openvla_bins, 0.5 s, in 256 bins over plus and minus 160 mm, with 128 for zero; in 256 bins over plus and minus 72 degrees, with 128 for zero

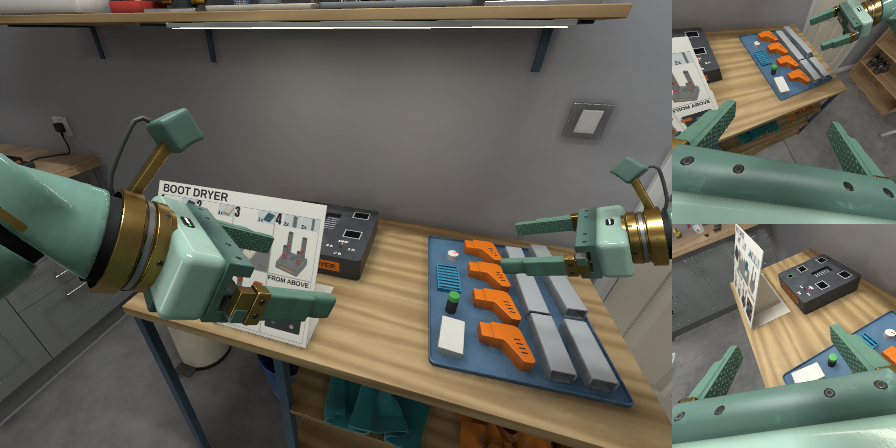R 276 32 466, -72 13 69, 58 -44 69, 106. L -49 45 307, 67 24 70, 59 40 -70, 110. Base. Head -2 32. Camera 566, 0 -85 -53

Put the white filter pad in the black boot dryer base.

125 201 199 117 120 104 246 128 128 128 128 128 128 255 128 128 128 128 128
